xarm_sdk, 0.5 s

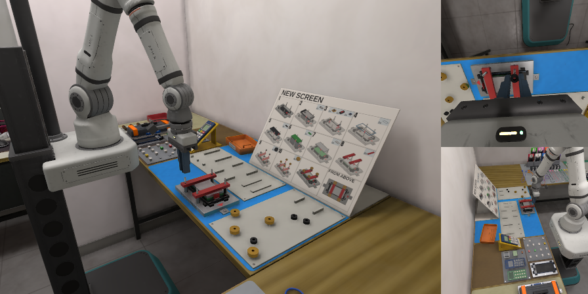R 244 -320 920, 0 0 -100, 0 100 0, 17. Base. Camera -90 -1068 1305, 49 79 -37, 84 -54 -3
arm.set_servo_cartesian([244.0, -319.9, 920.3, -179.9, 0.2, -179.7])
arm.set_gripper_position(130)
base.move(0.0, 0.0, 0.0)

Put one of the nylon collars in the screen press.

arm.set_servo_cartesian([243.1, -319.5, 906.1, -179.9, 0.1, -179.7])
arm.set_gripper_position(101)
base.move(0.1, 0.0, 0.0)
